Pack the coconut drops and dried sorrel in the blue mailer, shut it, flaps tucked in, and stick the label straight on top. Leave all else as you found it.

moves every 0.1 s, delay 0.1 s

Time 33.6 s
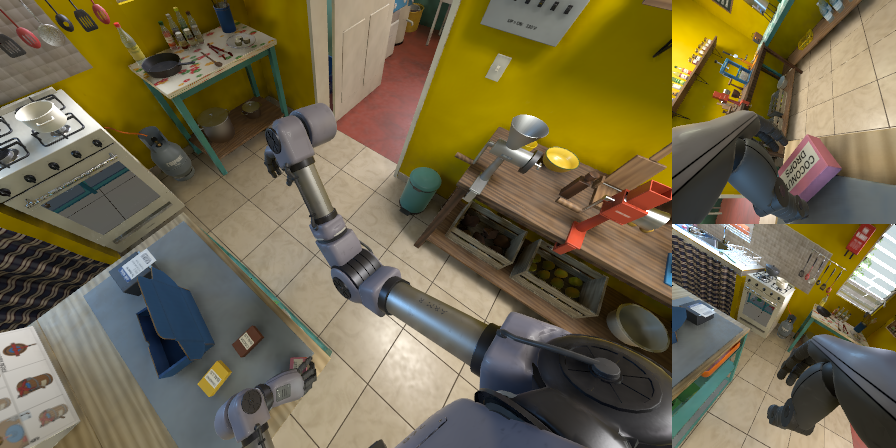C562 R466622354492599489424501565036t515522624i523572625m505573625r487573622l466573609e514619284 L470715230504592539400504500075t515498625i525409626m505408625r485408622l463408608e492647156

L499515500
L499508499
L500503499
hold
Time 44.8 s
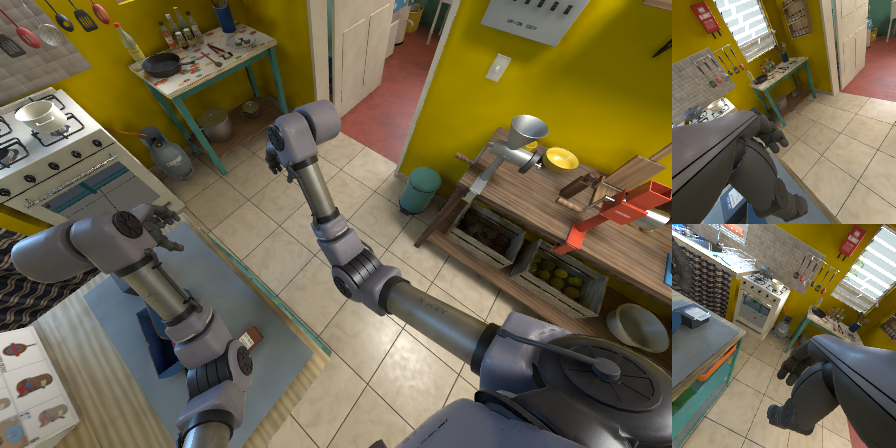C562 R467619355489599490426499567036t515522624i523572625m505573625r487573622l466573609e514619284 L405622312518598510548501412069t515496624i524412625m505411625r485411621l463412609e448627240

L500500500500500500500
hold
hold
hold
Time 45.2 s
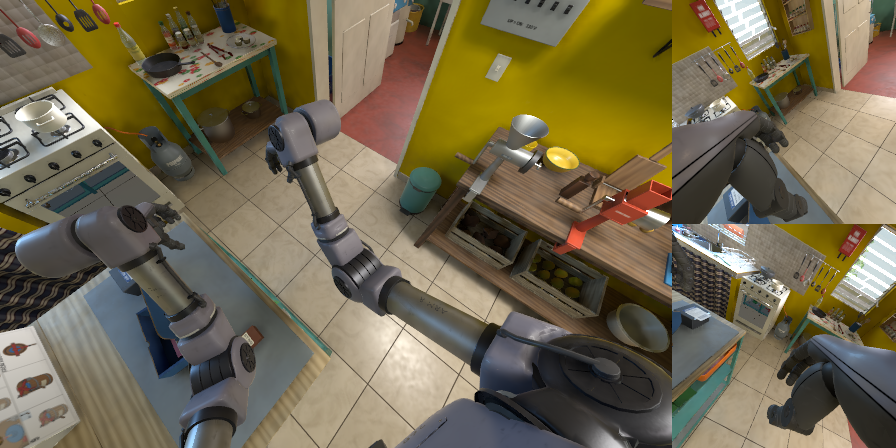C562 R467619355489599490426499567036t515522624i523572625m505573625r487573622l466573609e514619284 L405622312517598509548500412069t515496624i524412625m505411625r485411621l463412609e449627241

B501497503
B503493509
B505487517
B506482523
B508477530
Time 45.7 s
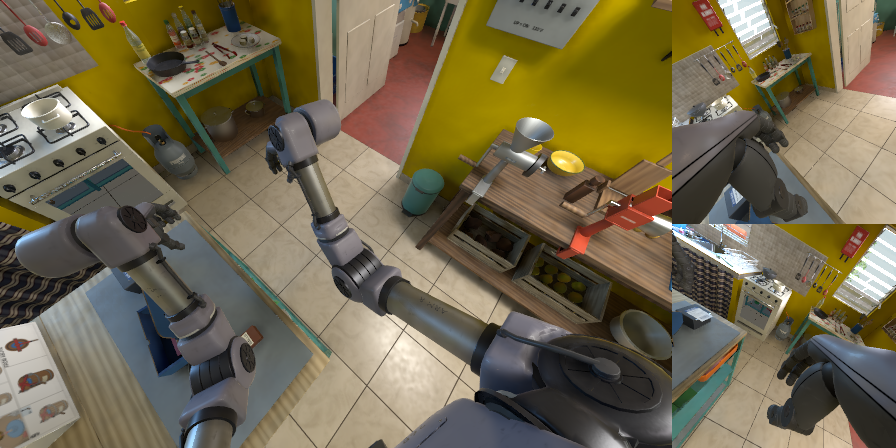C562 R467620355489599490426499567036t515522624i523572625m505573625r487573622l466573609e514619284 L405622312517598509548500412069t515496624i524412625m505411625r485411621l463412609e449627241

B511472536
B513468542
B514463548
B516459553
